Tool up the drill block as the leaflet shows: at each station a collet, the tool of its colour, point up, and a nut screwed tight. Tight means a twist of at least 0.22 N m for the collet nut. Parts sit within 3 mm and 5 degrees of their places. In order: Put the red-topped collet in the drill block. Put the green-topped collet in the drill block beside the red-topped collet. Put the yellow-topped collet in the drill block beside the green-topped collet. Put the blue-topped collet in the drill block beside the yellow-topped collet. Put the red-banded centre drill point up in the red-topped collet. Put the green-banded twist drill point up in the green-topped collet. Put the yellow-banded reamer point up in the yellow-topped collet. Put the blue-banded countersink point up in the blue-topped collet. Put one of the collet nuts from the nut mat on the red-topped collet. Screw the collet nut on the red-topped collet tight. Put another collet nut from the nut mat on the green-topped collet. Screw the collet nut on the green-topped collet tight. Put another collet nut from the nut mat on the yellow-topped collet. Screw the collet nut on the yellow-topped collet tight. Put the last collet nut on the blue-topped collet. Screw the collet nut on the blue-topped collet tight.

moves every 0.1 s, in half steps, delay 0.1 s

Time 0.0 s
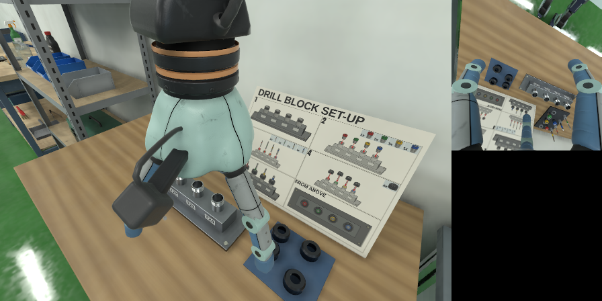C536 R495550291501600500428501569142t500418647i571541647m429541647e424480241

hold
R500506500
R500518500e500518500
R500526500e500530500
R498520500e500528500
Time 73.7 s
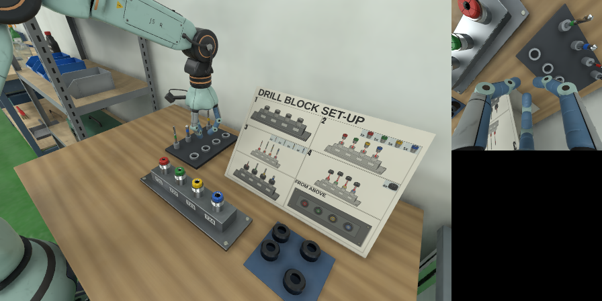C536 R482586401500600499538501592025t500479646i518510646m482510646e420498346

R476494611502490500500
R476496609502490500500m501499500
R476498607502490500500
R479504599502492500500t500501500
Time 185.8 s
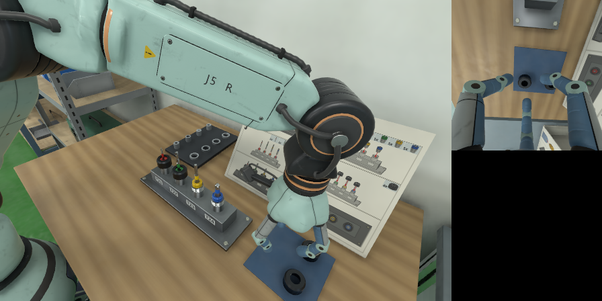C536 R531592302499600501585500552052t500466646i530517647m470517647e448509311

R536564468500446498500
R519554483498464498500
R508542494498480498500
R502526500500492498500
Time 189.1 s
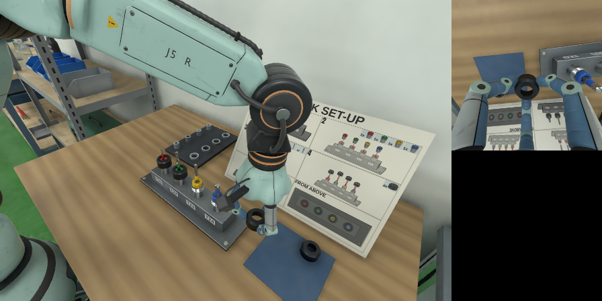C536 R513586319501600500463500593036t500474646i523513646m477512646e431495319

R429454566500418502500
R431456564500420502500
R431456566502420500500
R431456566502422500500
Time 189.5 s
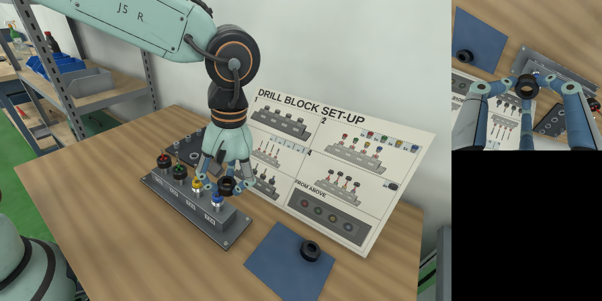C536 R498576334501600500416501555036t500474646i523513646m477512646e415488323

R433458564500424502500
R441470557500432502500
R450486547500444502500
R468506530502464502500
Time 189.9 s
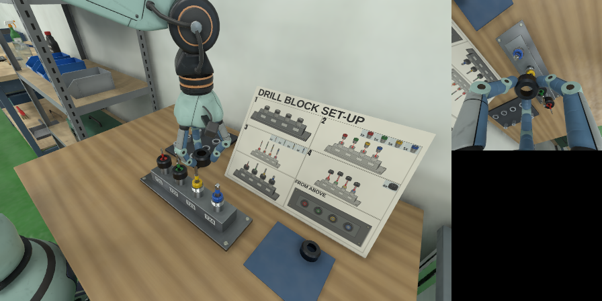C536 R485570346501600499400501507036t500474646i523513646m477512646e404484323

R485522515502480502500
R496520504i485489493
R500510500
hold
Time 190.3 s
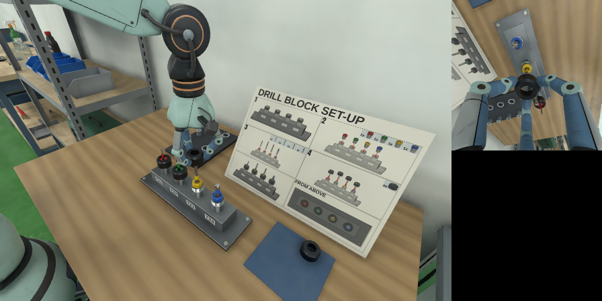C536 R483574348500600500400500498036t500474646i523513646m478512646e404484324

R500502500
hold
hold
hold
R502508498
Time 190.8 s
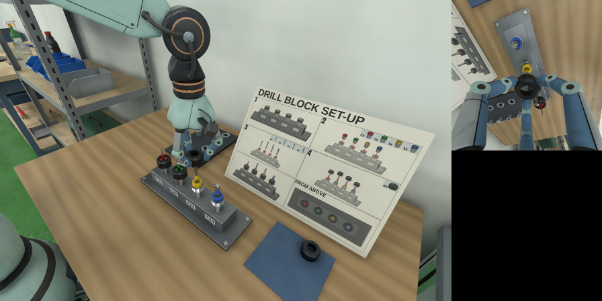C536 R483574348500600500400500498036t500474646i523513646m478512646e404484324

R502518498
R502534500
R502546500
R502550500
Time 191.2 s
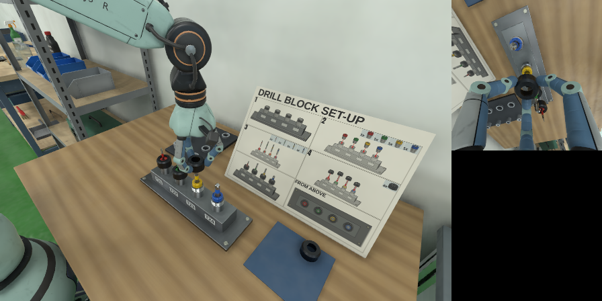C536 R483581348500600500400500498036t500474646i523513646m478512646e407485325

R500550500
R498544500
R498536500
R500524500
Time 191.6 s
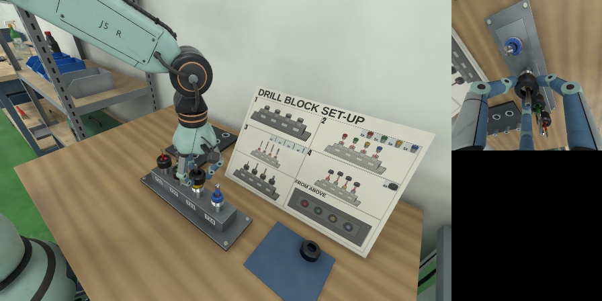C536 R483591348500600500400500498036t500474646i523513646m478512646e411486326

R500516500
R500510500
R500508500500502498500
R500506500500510498500
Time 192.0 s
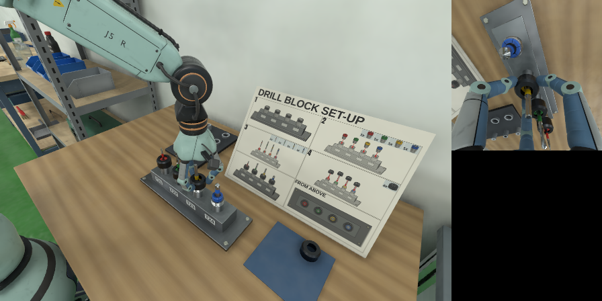C536 R483594348500600500400500499036t500474646i523513646m478512646e412487326

R500506500500522500500
R500506500500532500500
R502506500500536500500
R502502500500536500500
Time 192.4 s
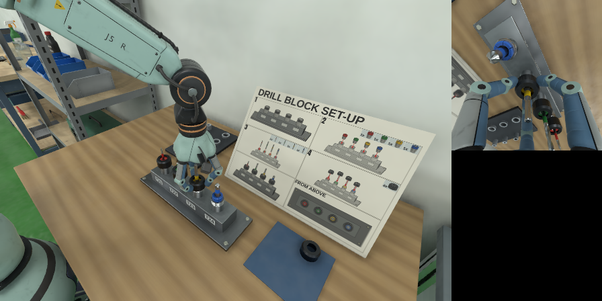C536 R483594348500600500402500520036t500475646i523513646m478514646e412487327

R502502498500534500500
R502502500500522500500m514489493
hold
hold
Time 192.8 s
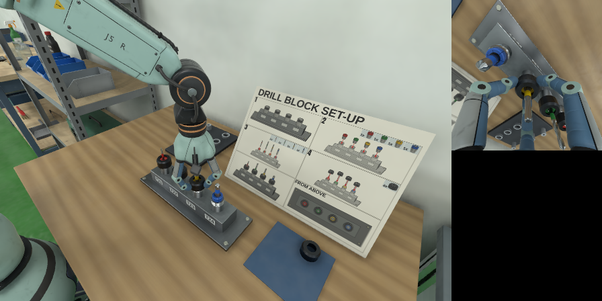C536 R483594348500600500406500535036t500475646i523513646m478514646e412487327

Rt500510496i488491495m510492495
R502498498t500503499i496497499m504497499
R502496498t500499500i501500500m499501500
R502494500t500497500i503501500m498501500
R500484500t500496500i503501500m497501500
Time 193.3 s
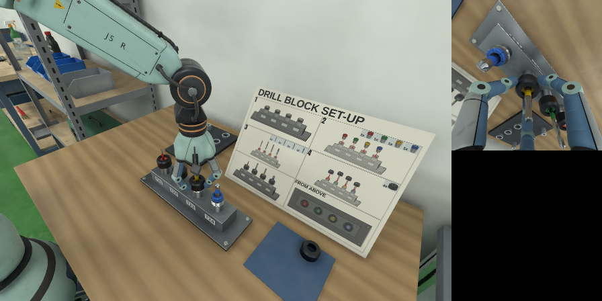C536 R483594348500600500406500535040t500473646i526515647m476515646e412487326

R500478500t500500501i498499500m501498500
R500476500
R500480502
R500488502500490500500t500504500i496498500m503498500
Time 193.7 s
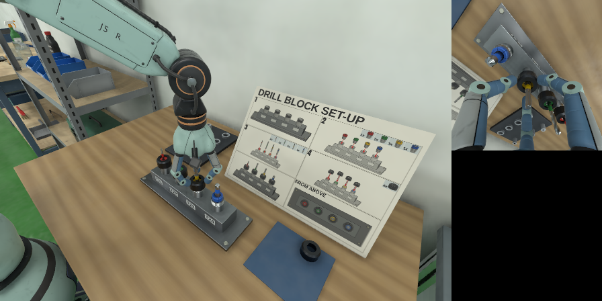C536 R483589348501600500406500535038t500473647i524514647m476513646e410486326

R498494500500478502500t500512500i489494500m510494500
R500498500500472502500
R500500500500472500500t500502499i498499499m502499499
R500502500500472500500t500501500i498499500m502499500
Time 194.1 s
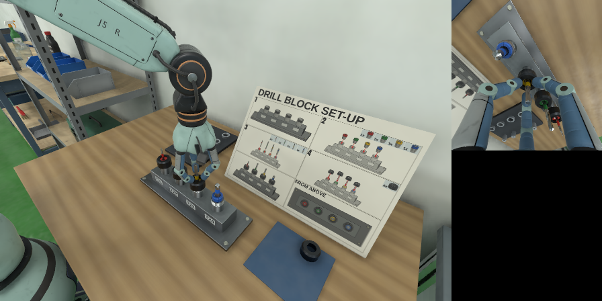C536 R483588348500600500402500518019t500483647i515509647m484509646e409486326

R500502500500472500500t500499500
R500504500500474500500t500501500
R500504500500476500500i499499500
R500504500500484500500
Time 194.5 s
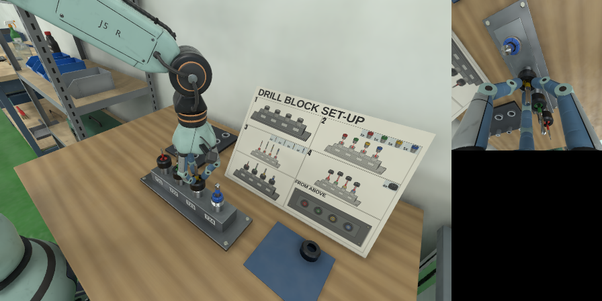C536 R483589348500600500400500498019t500483646i515509647m485509647e410486326

hold
R500500500
hold
R500500500
R500508500
R500512500500508500500
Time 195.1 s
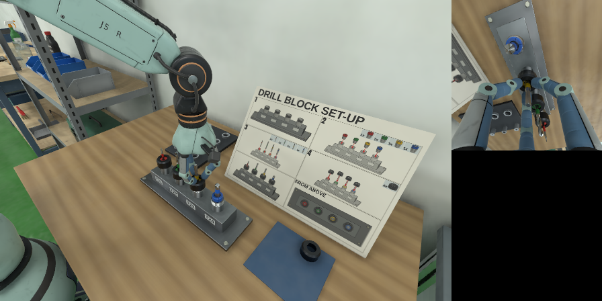C536 R483589348500600500400500495018t500483646i515509647m485508647e410486326

R500512500500550500500
R500512500500594500500i500501500
R500512500498616500500
R500512500498622500500i500503501
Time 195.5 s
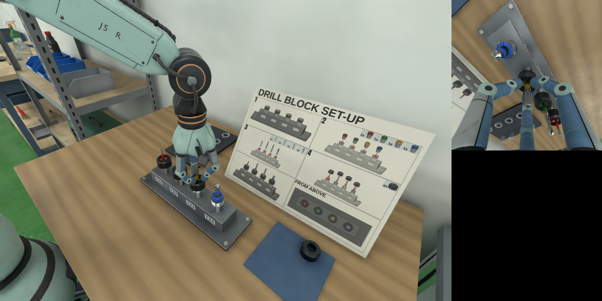C536 R483590348500600501408500540017t500483646i515506646m486509646e410486326

R500510500498624500500m498500501
R500510500498620500500i501504502m497500502
R500510500500622502500i501505502
R500510500500622502500
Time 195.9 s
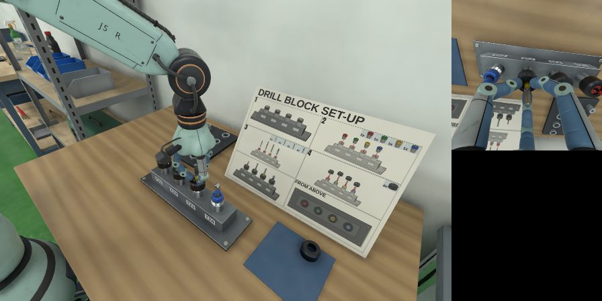C536 R483590348501600500474500597016t500483646i514506645m487508645e410486326

R500510500498622502500m496500502
R500510500498622502500i502505502
R500510500498622500500i503505503m495501503
R500510500498624500500
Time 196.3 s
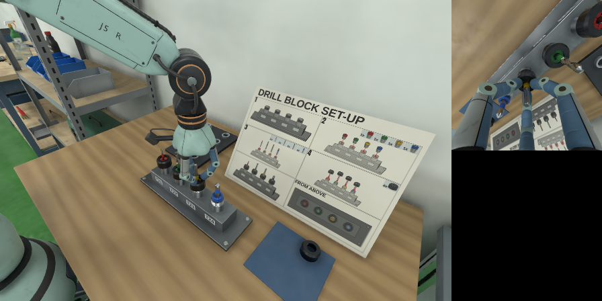C536 R483590348500600500560500580016t500482646i513508646m487508645e410486326

R500510500500622502500i504505503m494501503
R500510500500622502500
R500512500498622502500i505505503m494502503
R500512500498622502500t500501500i506505503
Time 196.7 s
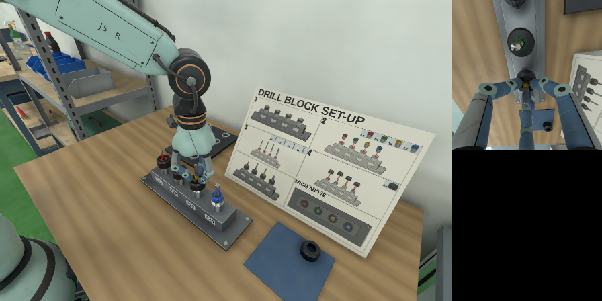C536 R483590348500600500600500503016t500482646i513508646m486508646e410486326

R500512500500624500500
R500512500500624500500i507505503m494502503
R500512502500622502500
R502512502500622502500t500501500i508505503m493502503
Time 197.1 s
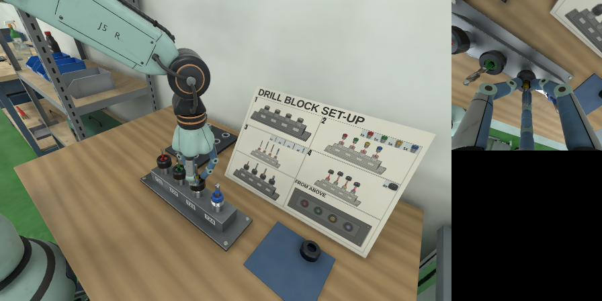C536 R483590348501600500564500424017t500482647i513509646m486509646e410486326

R500512500500622500500m493501503
R500512500500620500500i508505503
R500512500500622502500i500499500
R500512502500622502500i496496499m493500504
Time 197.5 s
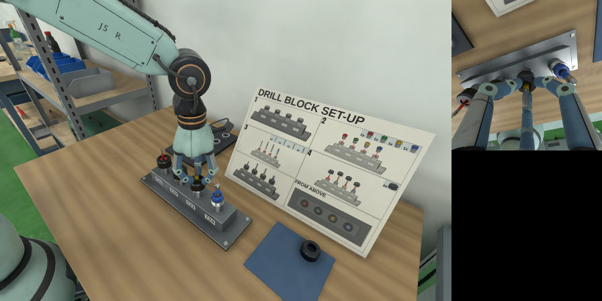C536 R483590348500600500481500402023t500483647i520513649m485510646e410486326

R500512502498622500500i495496498
R500510502498614500500
R500506502500572498500
R502500502500520498500m492499504
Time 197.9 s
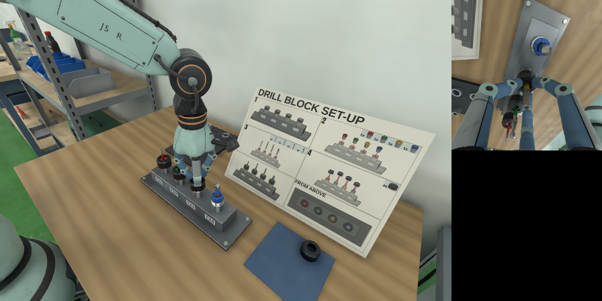C536 R483590348499600500414500448018t500483647i516509647m486510647e410486326

R500500502500460500500m492499503
R500502502500414500500m493500502
R500502500500394500500m494502502
R500504500500390500500
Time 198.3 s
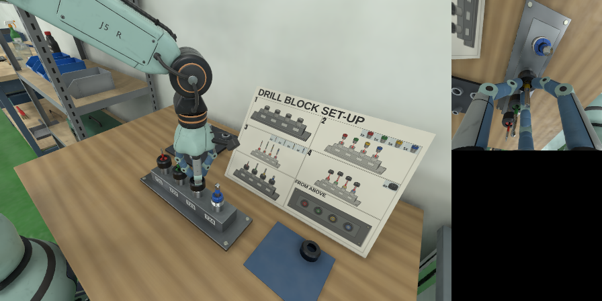C536 R483589348500600500439500421021t500483647i515509647m480507649e410486326

R500502500502388500500m504501498
R500500500502388500500m507500497
R500500500502388500500m507500497
R500500500502390500500
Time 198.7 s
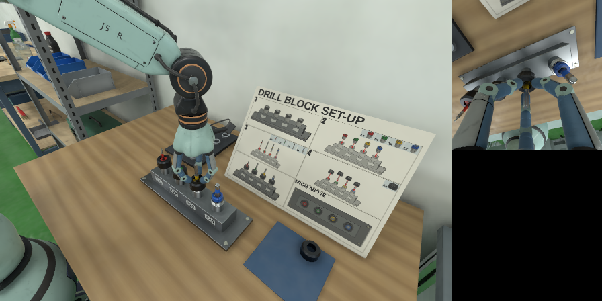C536 R483590348500600500518500402020t500483647i515509647m482509648e410486326

R500500500500390498500
R500500500500388498500m504499498
R500500500502390500500
R500500500502390502500m502499499
